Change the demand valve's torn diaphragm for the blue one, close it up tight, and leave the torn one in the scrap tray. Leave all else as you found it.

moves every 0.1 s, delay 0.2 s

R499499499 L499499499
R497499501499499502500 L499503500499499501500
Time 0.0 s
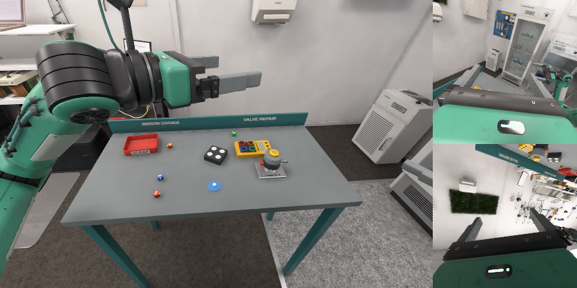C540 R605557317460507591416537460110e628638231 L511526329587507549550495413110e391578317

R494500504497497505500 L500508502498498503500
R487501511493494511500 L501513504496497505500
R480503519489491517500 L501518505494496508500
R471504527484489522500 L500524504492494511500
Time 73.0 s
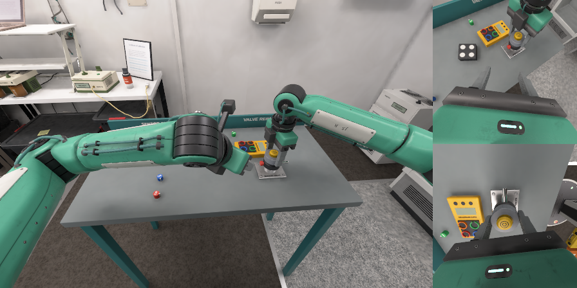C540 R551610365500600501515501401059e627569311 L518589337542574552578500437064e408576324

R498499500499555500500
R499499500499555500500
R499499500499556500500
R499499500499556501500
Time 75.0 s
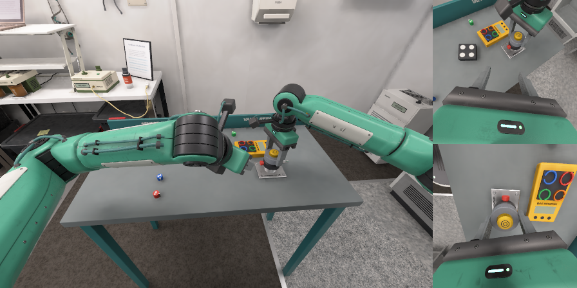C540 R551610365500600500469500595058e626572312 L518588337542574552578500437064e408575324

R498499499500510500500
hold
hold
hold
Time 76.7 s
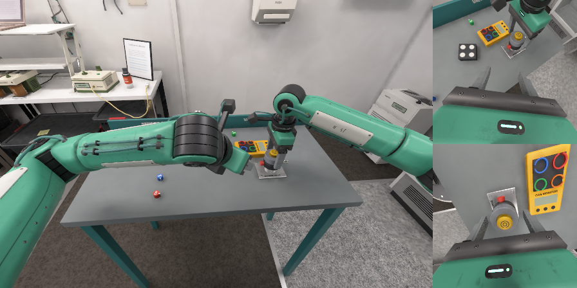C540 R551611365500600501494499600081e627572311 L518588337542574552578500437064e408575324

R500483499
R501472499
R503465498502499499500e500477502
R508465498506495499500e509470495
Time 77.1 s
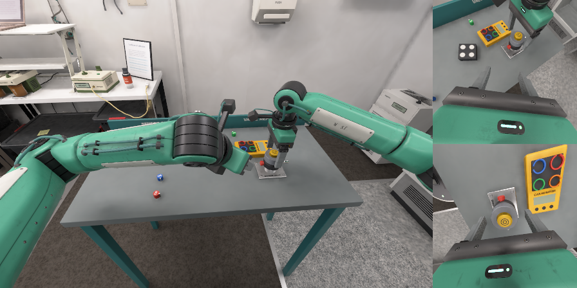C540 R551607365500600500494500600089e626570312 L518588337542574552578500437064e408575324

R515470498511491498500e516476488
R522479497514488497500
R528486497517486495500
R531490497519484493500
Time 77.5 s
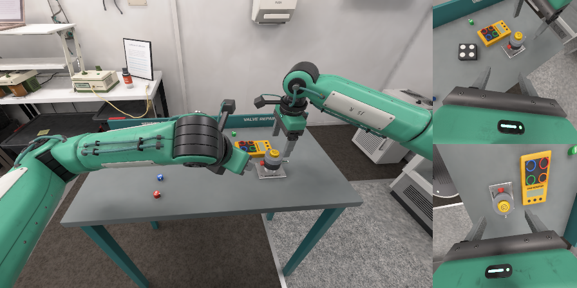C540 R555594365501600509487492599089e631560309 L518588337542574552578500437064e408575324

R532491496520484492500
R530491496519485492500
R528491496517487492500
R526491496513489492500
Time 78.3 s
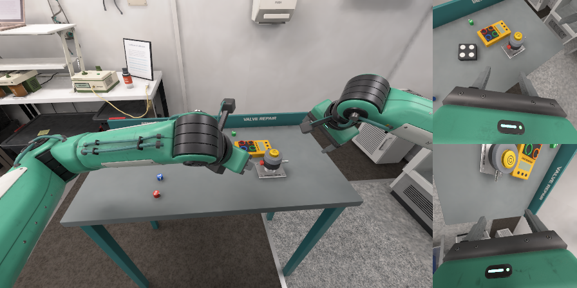C540 R577586363507585553449458575089e652560284 L518588337542574552578500437064e408575324

hold
hold
hold
hold
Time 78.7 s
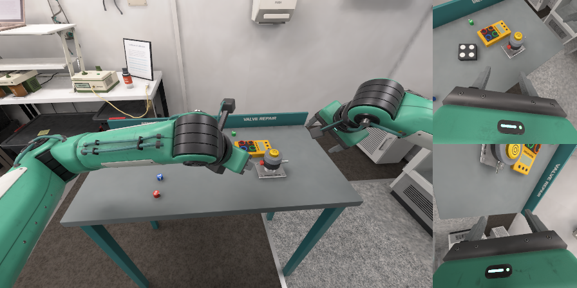C540 R582585363507581558444455570089e654560280 L518588337542574552578500437064e408575324

hold
hold
hold
hold
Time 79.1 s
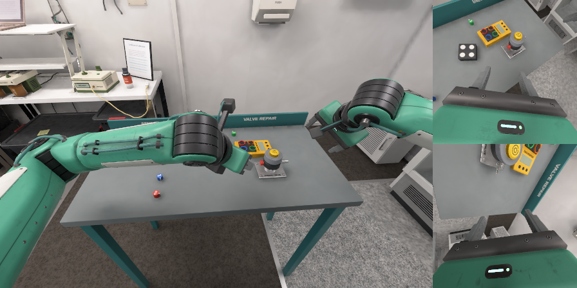C540 R582585363507581558444455570089e654560280 L518588337542574552578500437064e408575324

hold
hold
hold
hold
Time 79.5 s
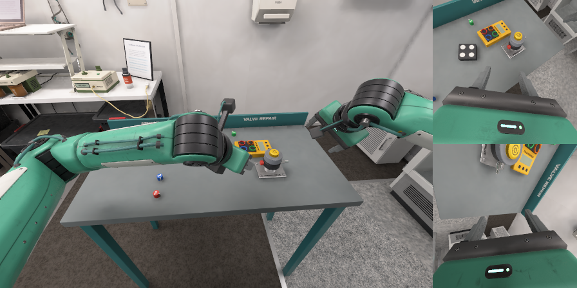C540 R582585363507581558444455570089e654560280 L518588337542574552578500437064e408575324

done
